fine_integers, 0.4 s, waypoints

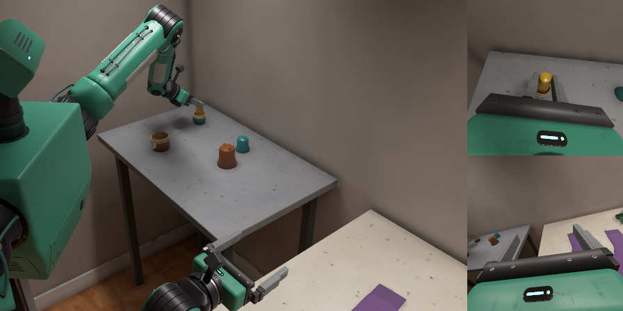R 571 -146 1082, 66 75 -7, 74 -66 -11, 110. L 322 883 910, 65 48 -59, 60 -80 1, 26. Base. Camera 558 -804 1709, -5 85 -52, 100 6 1
57062,-14618,108235,-17988,-6955,-15901,11000,32245,88324,90959,-24467,-8132,-12436,2572,0,0,0

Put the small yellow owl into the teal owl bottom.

57017,-14572,108240,-17976,-6950,-15914,11000,32172,88296,88187,-24351,-8069,-12547,0,-5,-14,-6
